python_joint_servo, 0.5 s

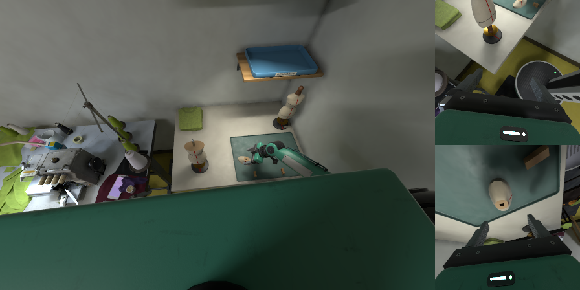R joints 7 40 -38 90 63 -47 -50, 482 -245 87, 24 51 -83, -91 42 0, 88. L joints -49 21 11 127 61 -56 101, 248 254 206, 39 -54 -74, -89 -42 -16, 110. Torso joints 900. Base. Camera 117 -25 916, 49 -5 -87, -12 -99 -1
right.servo_j([0.117, 0.701, -0.660, 1.563, 1.101, -0.815, -0.865])
right.gripper.move(0.088)
left.servo_j([-0.847, 0.367, 0.195, 2.218, 1.071, -0.979, 1.760])
left.gripper.move(0.110)
torso.move(0.900)
base.move(0.000, 0.000, 0.000)

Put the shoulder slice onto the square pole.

right.servo_j([0.117, 0.679, -0.666, 1.462, 1.164, -0.769, -0.970])
